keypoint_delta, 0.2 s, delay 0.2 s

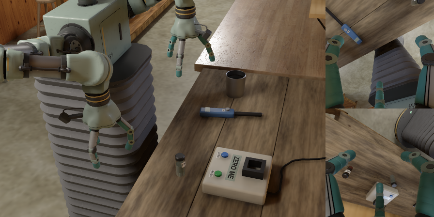R -184 646 831, 1 100 1, 34 -1 94, 96, tips 0 -60 147, 47 27 147, -47 27 147. L 44 560 1152, 0 100 0, -34 0 -94, 142, tips 0 82 147, 71 -41 147, -71 -41 147. Camera 850, -3 54 84, 100 6 0

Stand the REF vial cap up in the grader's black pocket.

R524533530505500516492502480t500513500i492495500m508495500 L502500501500500500500501500
